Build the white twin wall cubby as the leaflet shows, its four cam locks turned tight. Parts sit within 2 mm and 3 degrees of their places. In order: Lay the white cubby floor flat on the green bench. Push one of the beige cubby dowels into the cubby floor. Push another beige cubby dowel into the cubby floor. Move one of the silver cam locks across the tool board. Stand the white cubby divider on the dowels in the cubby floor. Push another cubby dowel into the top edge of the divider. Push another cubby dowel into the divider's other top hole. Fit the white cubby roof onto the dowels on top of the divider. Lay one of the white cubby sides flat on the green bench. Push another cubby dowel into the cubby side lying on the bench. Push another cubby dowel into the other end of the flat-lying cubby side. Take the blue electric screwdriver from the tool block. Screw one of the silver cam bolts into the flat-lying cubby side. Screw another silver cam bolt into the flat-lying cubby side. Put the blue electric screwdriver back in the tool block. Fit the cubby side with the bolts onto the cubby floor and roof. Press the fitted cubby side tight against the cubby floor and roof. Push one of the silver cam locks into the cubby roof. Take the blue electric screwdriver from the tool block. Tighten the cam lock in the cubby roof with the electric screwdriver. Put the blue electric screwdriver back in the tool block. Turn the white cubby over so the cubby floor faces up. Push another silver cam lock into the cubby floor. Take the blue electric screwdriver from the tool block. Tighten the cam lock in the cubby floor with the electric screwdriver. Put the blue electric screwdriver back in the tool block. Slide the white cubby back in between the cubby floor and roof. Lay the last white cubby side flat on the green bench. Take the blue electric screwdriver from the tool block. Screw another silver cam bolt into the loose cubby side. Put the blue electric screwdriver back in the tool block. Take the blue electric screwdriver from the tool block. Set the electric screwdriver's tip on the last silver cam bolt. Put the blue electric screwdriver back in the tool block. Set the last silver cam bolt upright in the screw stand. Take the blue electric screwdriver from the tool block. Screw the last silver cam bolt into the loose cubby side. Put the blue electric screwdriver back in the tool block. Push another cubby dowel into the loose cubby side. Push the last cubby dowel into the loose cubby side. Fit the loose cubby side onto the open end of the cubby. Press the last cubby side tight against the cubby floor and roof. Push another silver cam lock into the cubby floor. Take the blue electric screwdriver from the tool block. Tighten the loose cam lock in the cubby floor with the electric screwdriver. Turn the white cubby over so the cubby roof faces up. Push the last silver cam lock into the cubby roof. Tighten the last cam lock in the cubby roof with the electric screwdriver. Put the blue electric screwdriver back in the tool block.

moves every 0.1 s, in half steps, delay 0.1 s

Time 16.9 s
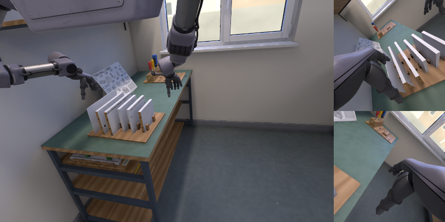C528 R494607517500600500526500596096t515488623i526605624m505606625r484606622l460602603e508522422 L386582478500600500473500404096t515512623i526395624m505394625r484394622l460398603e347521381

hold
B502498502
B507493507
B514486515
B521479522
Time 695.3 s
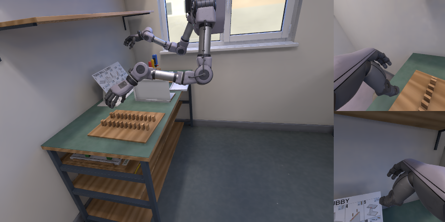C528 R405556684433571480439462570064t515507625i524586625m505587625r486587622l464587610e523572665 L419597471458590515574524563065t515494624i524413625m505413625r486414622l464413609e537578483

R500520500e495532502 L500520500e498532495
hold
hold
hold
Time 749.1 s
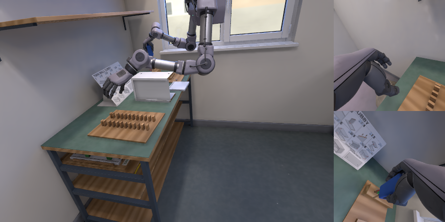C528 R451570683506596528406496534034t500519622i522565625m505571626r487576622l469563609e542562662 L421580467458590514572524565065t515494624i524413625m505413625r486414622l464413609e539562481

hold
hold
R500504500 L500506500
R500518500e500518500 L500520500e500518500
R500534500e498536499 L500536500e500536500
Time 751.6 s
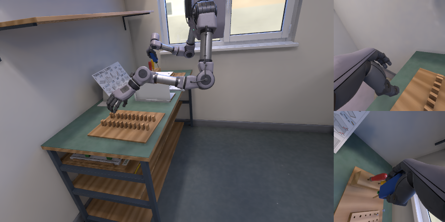C528 R456587705522591536425492565034t500519622i522565625m505571626r487576622l469563609e538578671 L421600467458590514572524565065t515494624i524413625m505413625r486414622l464413609e539582481

R505464578518534503500
R504462580517534505500
R502462579517534505500
R496460578514532508500
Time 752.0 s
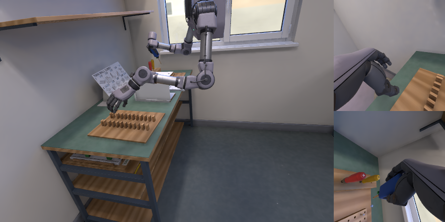C528 R457579722529587540444481581034t500519622i522565625m505571626r487576622l469563609e532572678 L421600467458590514572524565065t515494624i524413625m505413625r486414622l464413609e539582481

R488460577507532514500
R477464577499530519500
R471472570493528521500
R478490558489528521500
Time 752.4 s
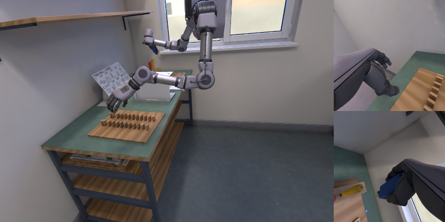C528 R453572738526590534467476591034t500519622i522565625m505571626r487576622l469563609e523564684 L421600467458590514572524565065t515494624i524413625m505413625r486414622l464413609e539582481

R487506547487528521500
R494512541488528519500
R497510540488530519500
R497510538487530521500
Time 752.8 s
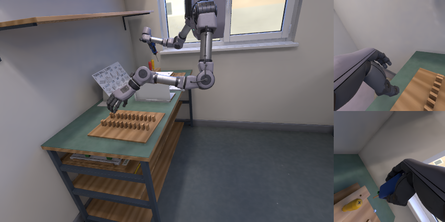C528 R451575747518596519491482598034t500519622i522565625m505571626r487576622l469563609e517559686 L421600467458590514572524565065t515494624i524413625m505413625r486414622l464413609e539582481

R500510537487528521500t511539488r501493498
R503508534488528519500
R503508534489530517500
R503508534489532517500
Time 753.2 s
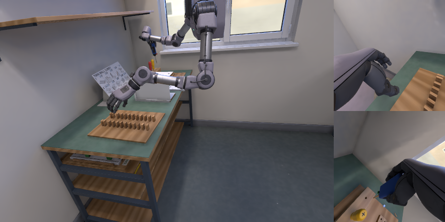C528 R451578754507600506515493599034t501519622i522565625m505571626r487576622l469563609e513553688 L421600467458590514572524565065t515494624i524413625m505413625r486414622l464413609e539582481

R504512528489526515500
R504524517494514508500
R502532505499504502500
R501528498
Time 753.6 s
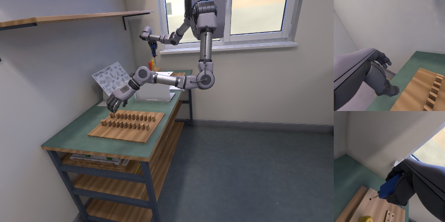C528 R451583758500600501528499596034t501519622i522565625m505571626r487576622l469563609e512552689 L421600467458590514572524565065t515494624i524413625m505413625r486414622l464413609e539582481

R498514499
hold
R499498502
hold
hold
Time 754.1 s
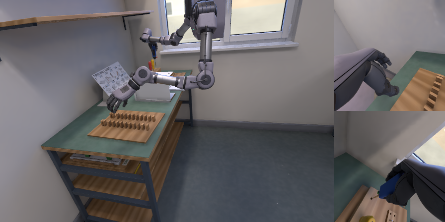C528 R451585758500600501527499596034t501519622i522565625m505571626r487576622l469563609e512552688 L421600467458590514572524565065t515494624i524413625m505413625r486414622l464413609e539582481

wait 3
Rt510539488r501494499
hold
hold
R500496500
hold
hold
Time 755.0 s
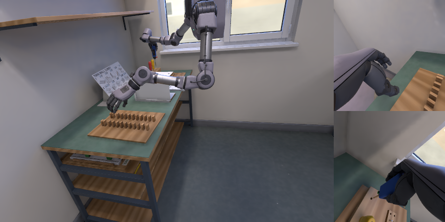C528 R451585758500600501527499596034t500519622i522565625m505571626r487576622l469563609e512552688 L421600467458590514572524565065t515494624i524413625m505413625r486414622l464413609e539582481

R499508502
R499518502
R499524502
R499524502
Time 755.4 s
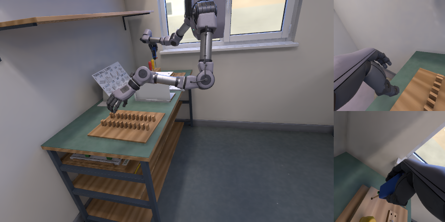C528 R451588758500600501527499596034t500519622i522565625m505571626r487576622l469563609e511553688 L421600467458590514572524565065t515494624i524413625m505413625r486414622l464413609e539582481

R499518502
R500512500
R500510500
R500508500
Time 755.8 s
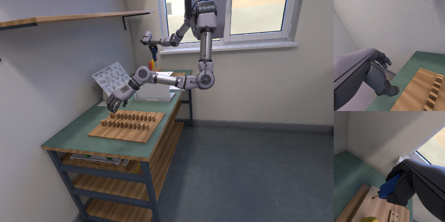C528 R451592758500600501527499596034t500519622i522565625m505571626r487576622l469563609e511554687 L421600467458590514572524565065t515494624i524413625m505413625r486414622l464413609e539582481

R500504500
hold
hold
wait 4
R499516502
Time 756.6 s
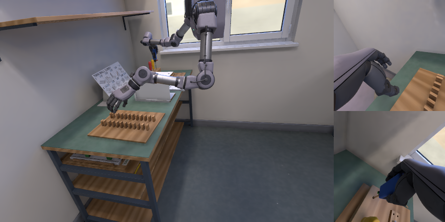C528 R451593758500600501527499596034t500519622i522565625m505571626r487576622l469563609e511554686 L421600467458590514572524565065t515494624i524413625m505413625r486414622l464413609e539582481

R499532502
R500540500
R500540500
R500542500
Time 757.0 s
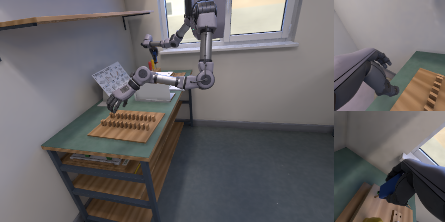C528 R451601758500600501527499596034t500519622i522565625m505571626r487576622l469563609e510556684 L421600467458590514572524565065t515494624i524413625m505413625r486414622l464413609e539582481

R500536500
R500522500
hold
hold
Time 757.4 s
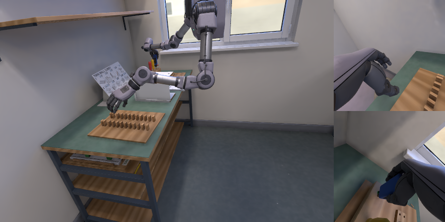C528 R451607758500600501527499596034t500519622i522565625m505571626r487576622l469563609e509557683 L421600467458590514572524565065t515494624i524413625m505413625r486414622l464413609e539582481

hold
R499500502t508530493i499484494m500488496r501496499
Rt502510499i500495499m500496499r500498500
Rt500499500i500501500m500501500r500501500
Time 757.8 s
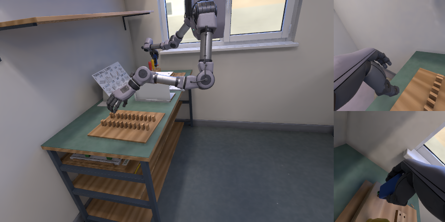C528 R451607758500600501527499596035t500518622i522565625m505571626r487576622l469563609e509557683 L421600467458590514572524565065t515494624i524413625m505413625r486414622l464413609e539582481

R500496500l500501500
Ri500501500m500501500r500501500l500502500
Rt500500499i500501500m500501500r500501500
Rt500498500i500503500m500503500r500503500l499504500
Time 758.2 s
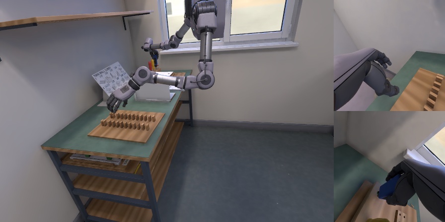C528 R451606758500600501527499596039t500516622i522567625m505573626r486578622l468564610e509557683 L421600467458590514572524565065t515494624i524413625m505413625r486414622l464413609e539582481

Rt505496500i501509500m500506499r499506500l498508500
Rt510495502i501511500m500508499r499509500l498511500
Rt512494502i501512500m500509499r499511500l497512500
Rt509493501i501511500m500510499r499511500l497514500
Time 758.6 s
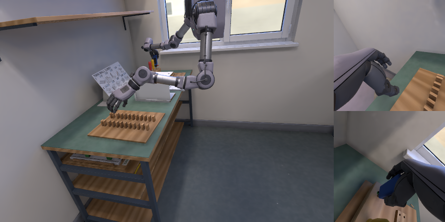C528 R451606758500600501527499596054t508511624i523578625m505581625r486587622l466575610e509557683 L421600467458590514572524565065t515494624i524413625m505413625r486414622l464413609e539582481

Rt506496501i501508500m500506500r499507500
Rr500502500l499505500
Rr500499500l499503500
Rr500498500
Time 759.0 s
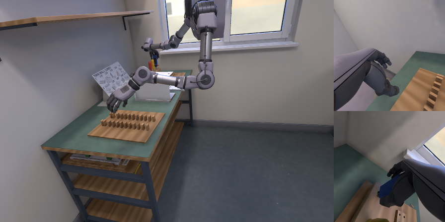C528 R451606758500600501527499596065t514507624i524586625m505587625r485593622l464586610e509557683 L421600467458590514572524565065t515494624i524413625m505413625r486414622l464413609e539582481

Rr500497500
Rr500497500
Rr500497500
Rt501500500r500497500
R500496500r500497500
R500472500
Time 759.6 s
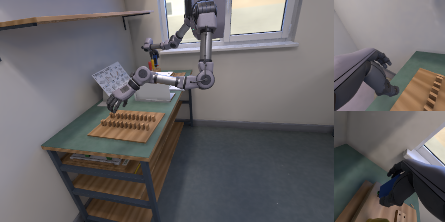C528 R451606758500600501527499596065t515507625i524586625m505587625r486588622l464587610e509557683 L421600467458590514572524565065t515494624i524413625m505413625r486414622l464413609e539582481

R500444500
R499430502
R500430500
R500436500
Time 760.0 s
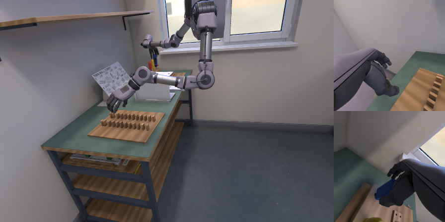C528 R451595758500600501527499596065t515507625i524586625m505587625r486587622l464587610e511554686 L421600467458590514572524565065t515494624i524413625m505413625r486414622l464413609e539582481

R500444500
R500460500
R500478500
R500492500
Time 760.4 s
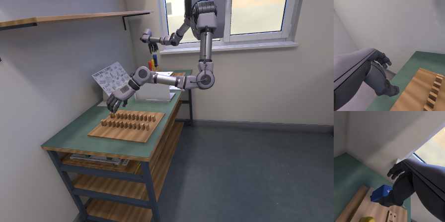C528 R451585758500600501527499596065t515507625i524586625m505587625r486587622l464587610e511552688 L421600467458590514572524565065t515494624i524413625m505413625r486414622l464413609e539582481

hold
R500500500
hold
hold
R503502499499490502500
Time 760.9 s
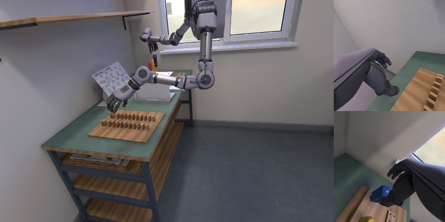C528 R451584758500600501527499596065t515507625i524586625m505587625r486587622l464587610e511552688 L421600467458590514572524565065t515494624i524413625m505413625r486414622l464413609e539582481

R506504500499478502500
R509506499497474501500
R507506499497474501500
R505504498499476502500
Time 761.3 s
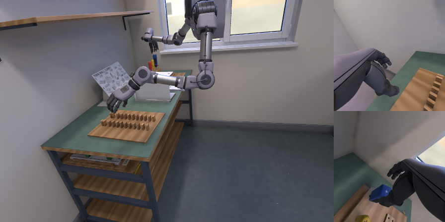C528 R452585758499600500510500599065t515507625i524586625m505587625r486587622l464587610e521553693 L421600467458590514572524565065t515494624i524413625m505413625r486414622l464413609e539582481

R505504498499480502500
R505504498499486502500
R503502499499492502500
hold
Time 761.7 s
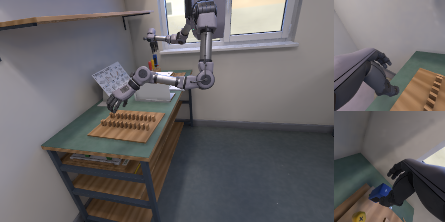C528 R453586758498600500499500600065t515507625i524586625m505587625r486587622l464587610e527552696 L421600467458590514572524565065t515494624i524413625m505413625r486414622l464413609e539582481

hold
hold
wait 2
R500522500
R500544500
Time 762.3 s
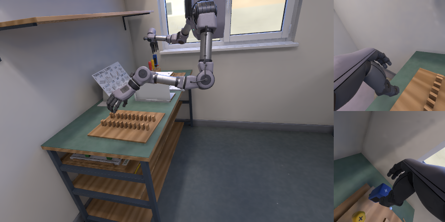C528 R453587758498600499499501600065t515507625i524586625m505587625r486587622l464587610e527552696 L421600467458590514572524565065t515494624i524413625m505413625r486414622l464413609e539582481

R501552498500498500500
R500552500
R500552500
R498550499500500500500
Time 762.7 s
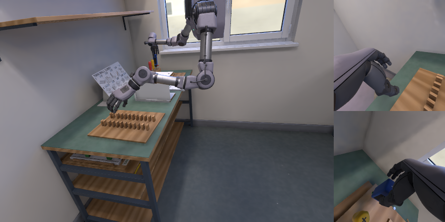C528 R453598758498600499498501600065t515507625i524586625m505587625r486587622l464587610e527556692 L421600467458590514572524565065t515494624i524413625m505413625r486414622l464413609e539582481

R498552499
R498548499
R500530500500500500500
hold
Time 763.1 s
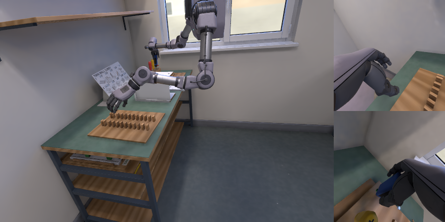C528 R453608757498600499498501600065t515507625i524586625m505587625r486587622l464587610e524560689 L421600467458590514572524565065t515494624i524413625m505413625r486414622l464413609e539582481

R500500500
hold
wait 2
Rt500503500i500496500m500496500r500497500l500498500
Rt500506500i499494500m500495500r501493500l501495500
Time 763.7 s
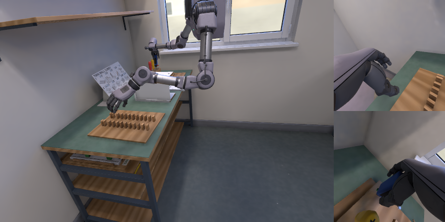C528 R453608757498600499498501600065t515507625i524586625m505587625r486587622l464587610e524560689 L421600467458590514572524565065t515494624i524413625m505413625r486414622l464413609e539582481

Rt500509500m500495500r500495500l502492500
Rt500504500i499495500m500495500r500495500l501497499
Rt500504500i500496500m500495500r500495500l501497499
Rt500499500i500499500m500499500l500498500
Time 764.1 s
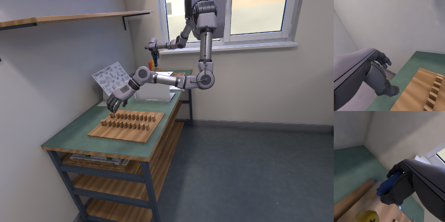C528 R453608757498600499498501600051t515514625i523579625m505580625r486580622l465580609e524560689 L421600467458590514572524565065t515494624i524413625m505413625r486414622l464413609e539582481

Rt500511499i500495500m500498500
Rt500501500i500499500m500498500
Rt500503500i500498500m500498500l500499500
Rt500498500i500501500
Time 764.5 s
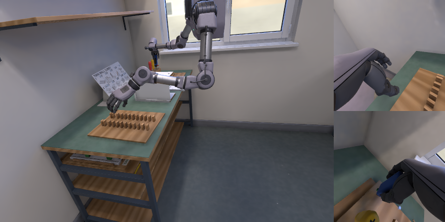C528 R453608757498600499498501600043t515518624i523576625m505577625r487577622l465578610e524560689 L421600467458590514572524565065t515494624i524413625m505413625r486414622l464413609e539582481

Ri500497500m500497500r500496500l500498500
R500498500i500495500m500495500r500494500l501496500
R500496500m500495500
Ri500495500m500495500r501494500l501496500
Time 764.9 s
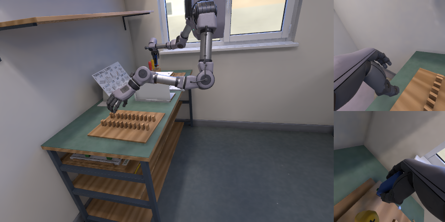C528 R453608757498600499498501600041t515517624i523573625m505574625r487572622l466575610e524559689 L421600467458590514572524565065t515494624i524413625m505413625r486414622l464413609e539582481

R500496500i500501500m500495500r501494500l501496500
R500494500i500501500m500495500r501494500l501496500
R500494500t500502500i500499500m500499500r500498499l501495500
R499494502t500518497i499491498m500497498r500497499l501495500
